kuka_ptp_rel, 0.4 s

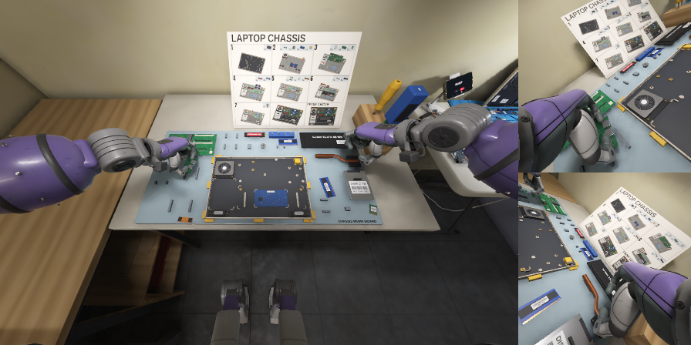R joints 60 76 -49 113 69 -43 6, 471 -290 85, 0 0 -100, 87 50 0, 16, tips 17 25 107, 17 69 108, 6 43 74, -10 40 66. L joints 78 70 -78 117 42 -40 49, 462 221 42, -3 -12 -99, -96 27 0, 15, tips 17 -25 107, 17 -66 108, 6 -45 66, -10 -42 58. Torso joints 408. Base. Head 0 60. Camera 161 0 511, 50 0 -87, 0 -100 0

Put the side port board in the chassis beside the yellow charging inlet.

R: GRIP(15.8)
L: PTP_REL {A1 -2.59, A2 -14.39, A3 2.54, A4 4.15, A5 -12.14, A6 -17.94, A7 14.10}
L: GRIP(0.4)
L: SET_thumb({thumb_x 0.0, thumb_y -1.1, thumb_z -1.0})
L: SET_index({index_x 0.0, index_y 1.0, index_z -0.9})
L: SET_middle({middle_x 0.0, middle_y 0.0, middle_z -2.0})
L: SET_ring({ring_x 0.0, ring_y -0.1, ring_z -1.0})
